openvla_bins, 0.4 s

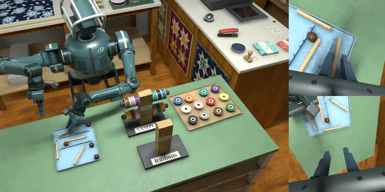R -489 75 1258, 1 90 44, 34 41 -85, 32. L -418 179 1458, -49 77 40, -52 -63 58, 21. Base. Camera 1219, -1 -69 -73

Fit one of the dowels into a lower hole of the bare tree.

128 128 128 128 128 128 75 125 138 137 128 128 128 48 128 128 128
